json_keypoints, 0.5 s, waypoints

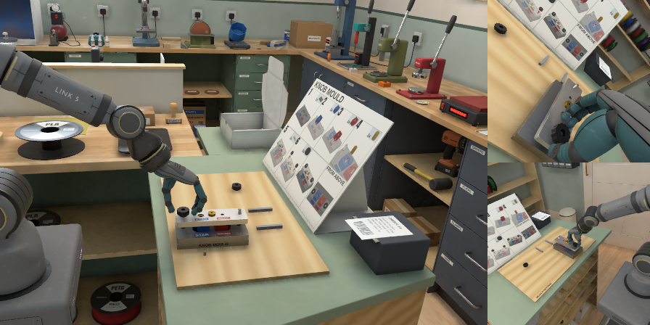R 397 31 943, 0 1 -100, 98 -17 0, 34, tips 12 16 104, 20 63 105, 6 63 106. Base. Camera 305 -785 1398, 24 89 -39, 97 -23 5
{"arm": {"points": [397.1, 29.6, 1062.6, 370.7, 35.5, 942.6, 423.7, 26.1, 942.6], "thumb": [12.4, 16.2, 104.4], "index": [20.3, 62.8, 105.3], "middle": [5.5, 62.5, 105.6]}, "base": [0.0, 0.0, 0.000]}

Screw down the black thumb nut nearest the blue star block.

{"arm": {"points": [400.0, 29.9, 1065.3, 382.5, 9.3, 945.3, 417.5, 50.7, 945.4], "thumb": [12.5, 16.0, 104.4], "index": [20.3, 62.9, 105.3], "middle": [5.5, 62.6, 105.6]}}
